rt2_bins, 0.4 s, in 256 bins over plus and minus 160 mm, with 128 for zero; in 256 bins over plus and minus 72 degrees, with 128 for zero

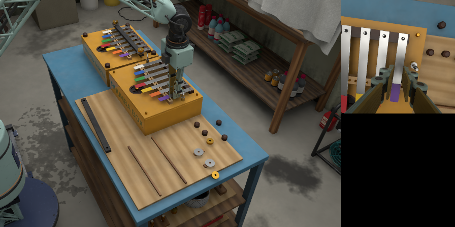R 827 -267 153, 0 0 -100, 0 -100 0, 20. Base. Camera 206 -1215 1072, 39 62 -68, 86 -51 3

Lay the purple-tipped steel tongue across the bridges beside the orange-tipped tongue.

0 128 128 128 128 128 128 205 128 128 128
